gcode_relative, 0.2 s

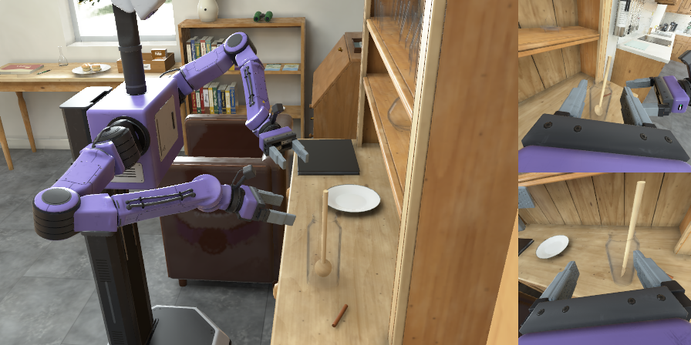R 504 -282 218, 86 33 -39, 37 -93 1, 94. L 525 -158 303, 52 -83 -21, -85 -52 -7, 58. Camera 588 -1362 863, -12 89 -44, 99 11 -3

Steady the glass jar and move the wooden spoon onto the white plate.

T1 G91 G1 X0.8 Y-17.3 Z-43.0 A0.8 B-0.9 C-4.6 S94.0
T2 G91 G1 X10.0 Y-28.5 Z-15.0 A0.2 B0.3 C1.0 S58.0
